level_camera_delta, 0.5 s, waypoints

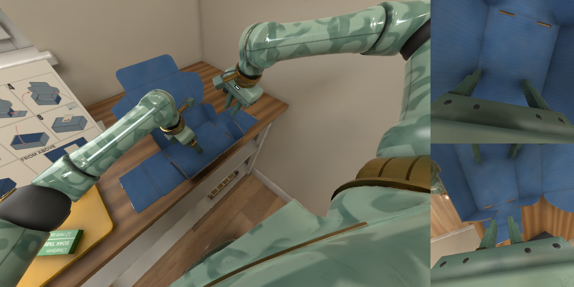R 53 318 388, -21 96 20, -65 -29 71, 24. L -90 425 326, 23 95 22, 68 0 -74, 88. Base. Camera 1242, 0 80 60, 100 0 0

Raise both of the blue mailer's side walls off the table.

R507500508482504483554 L492453495495500504492 B500500500
